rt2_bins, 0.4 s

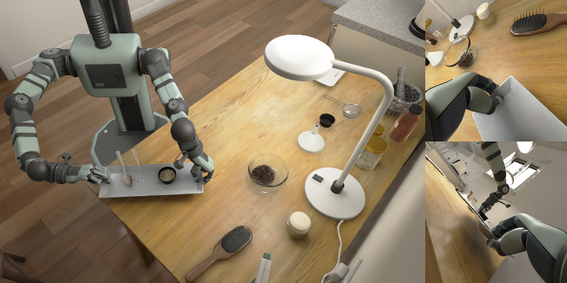R 625 85 41, 8 71 -70, 9 70 71, 0, tips 13 34 103, 19 45 103, 5 46 103, -9 35 47. L 634 375 43, 15 -33 -93, -2 -94 33, 0, tips 14 -39 100, 19 -50 105, 4 -49 104, -9 -36 47. Camera 1185 403 898, -64 2 -77, 3 100 0

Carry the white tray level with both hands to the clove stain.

0 128 128 128 127 129 129 255 128 128 128 128 128 128 128 128 128 128 128 128 128 128 129 128 128 128 255 128 128 128 128 128 128 128 128 128 128 128 128
